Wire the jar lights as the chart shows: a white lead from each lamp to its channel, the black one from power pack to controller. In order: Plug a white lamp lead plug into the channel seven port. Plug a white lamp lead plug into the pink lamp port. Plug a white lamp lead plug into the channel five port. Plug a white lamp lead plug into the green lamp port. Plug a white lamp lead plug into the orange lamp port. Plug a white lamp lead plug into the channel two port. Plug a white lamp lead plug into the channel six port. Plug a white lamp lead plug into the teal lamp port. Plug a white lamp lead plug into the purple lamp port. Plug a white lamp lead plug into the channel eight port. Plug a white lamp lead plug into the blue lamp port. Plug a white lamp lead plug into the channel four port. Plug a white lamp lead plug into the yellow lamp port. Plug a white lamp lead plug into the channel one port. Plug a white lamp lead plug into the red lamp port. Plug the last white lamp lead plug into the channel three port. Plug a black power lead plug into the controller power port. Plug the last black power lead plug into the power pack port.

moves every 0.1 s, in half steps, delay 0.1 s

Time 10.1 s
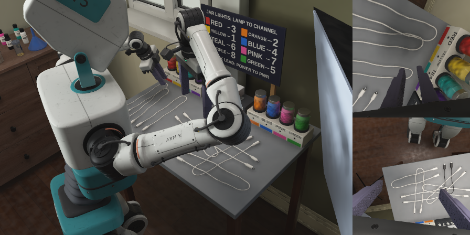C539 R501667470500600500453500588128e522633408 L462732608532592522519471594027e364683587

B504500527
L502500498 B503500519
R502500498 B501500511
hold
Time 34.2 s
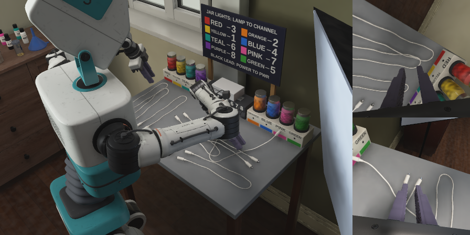C539 R540742495553574458439499421017e520673453 L451732612530592524512471595027e358684584

R490502495498510498500e493494514
R496500498498504500500
R500500500
hold
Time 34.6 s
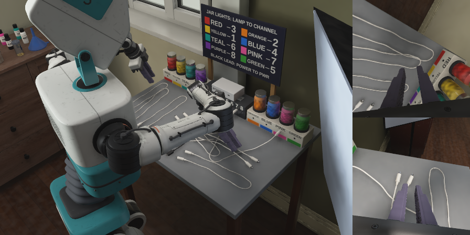C539 R537743494551570450430500429017e517672458 L451732612530592524512471595027e358684584

hold
R504504496502500500515
R511508491e507490492
R521520482500502500500e507482492
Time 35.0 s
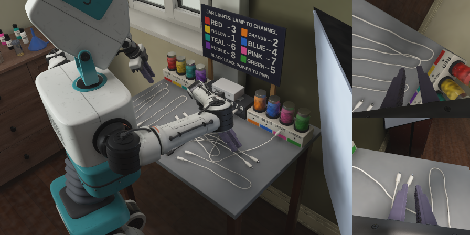C539 R538743494551571451430500429017e517672457 L451732612531592524512471595027e358684584

R532532474e507482492
R538540469500502502500e509498485
R538540469502504502500e512512479
R528536478e507516484
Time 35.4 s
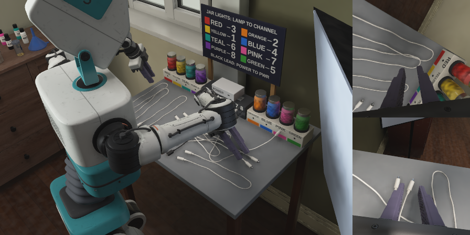C539 R545750488549571450429500430032e519670454 L451732612530592524512471595027e358684584

R515528487
R504516496
R500508498
hold
